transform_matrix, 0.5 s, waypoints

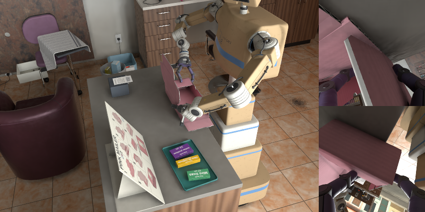R 298 -81 950, 16 72 -67, -91 -17 -39, 60, tips 0 -36 145, 0 40 146. L 384 107 902, -9 -85 -53, 90 -29 32, 61, tips 0 48 146, 0 -29 144. Base. Camera 779 1359 1924, -17 -78 -61, -97 25 -5
right matrix: 0.394 -0.905 0.159 0.298 -0.672 -0.166 0.722 -0.081 -0.627 -0.391 -0.674 0.950; gripper: 0.060; thumb: 0.000 -0.036 0.145; index: 0.000 0.040 0.146
left matrix: 0.422 0.902 -0.091 0.384 0.445 -0.294 -0.846 0.107 -0.790 0.317 -0.525 0.902; gripper: 0.061; thumb: 0.000 0.048 0.146; index: 0.000 -0.029 0.144
base: 0.000 0.000 0.000

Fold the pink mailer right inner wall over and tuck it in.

right matrix: 0.310 -0.950 -0.045 0.302 -0.830 -0.293 0.475 -0.082 -0.464 -0.110 -0.879 0.933; gripper: 0.044; thumb: 0.000 -0.035 0.145; index: 0.000 0.037 0.146
left matrix: 0.433 0.898 -0.082 0.382 0.449 -0.294 -0.844 0.108 -0.781 0.329 -0.531 0.894; gripper: 0.073; thumb: 0.000 0.044 0.146; index: 0.000 -0.044 0.147
base: 0.000 0.001 0.000
